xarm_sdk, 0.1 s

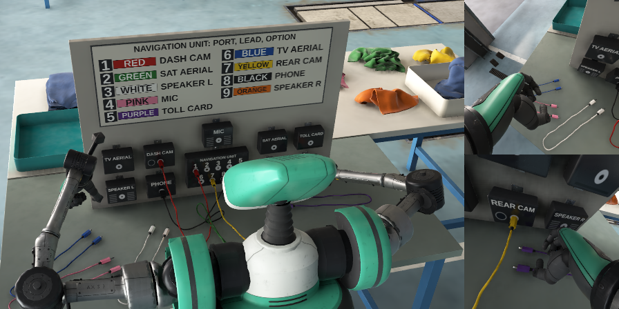R 611 -278 32, 12 30 -95, 93 -36 1, 12, tips 18 28 106, 18 66 108, 6 44 75, -10 40 66, -22 39 60. L 459 397 247, 11 -41 -91, -61 -74 26, 12, tips 17 -28 107, 17 -66 108, 6 -44 75, -10 -40 66, -22 -39 59. Base. Camera -828 367 1272, 79 -23 -57, -25 -97 3
right.set_servo_cartesian([610.6, -277.8, 31.9, 179.6, -19.1, 69.0])
right.set_gripper_position(109)
right.move_thumb(17.6, 27.5, 106.5)
right.move_index(17.7, 65.8, 107.6)
right.move_middle(6.4, 43.8, 74.7)
right.move_ring(-10.1, 40.0, 66.0)
right.move_little(-21.5, 38.8, 59.8)
left.set_servo_cartesian([459.1, 396.6, 247.1, 164.0, -19.3, -34.1])
left.set_gripper_position(105)
left.move_thumb(17.5, -27.9, 106.6)
left.move_index(17.4, -66.0, 107.5)
left.move_middle(6.3, -43.6, 74.7)
left.move_ring(-10.1, -40.5, 66.2)
left.move_little(-21.6, -38.9, 59.4)
base.move(0.0, 0.0, 0.0)

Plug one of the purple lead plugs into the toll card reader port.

right.set_servo_cartesian([613.3, -278.5, 27.7, 179.6, -19.1, 69.2])
right.set_gripper_position(110)
right.move_thumb(17.6, 27.4, 106.5)
right.move_index(17.6, 65.4, 107.5)
right.move_middle(6.3, 43.8, 74.7)
right.move_ring(-10.0, 39.9, 66.5)
right.move_little(-21.2, 38.9, 60.0)
left.set_servo_cartesian([459.3, 396.7, 246.9, 164.0, -19.3, -34.1])
left.set_gripper_position(103)
left.move_thumb(17.4, -27.5, 106.5)
left.move_index(16.8, -66.7, 107.3)
left.move_middle(6.2, -43.3, 75.1)
left.move_ring(-10.1, -40.5, 66.0)
left.move_little(-21.3, -39.4, 58.9)
base.move(0.1, 0.0, 0.0)
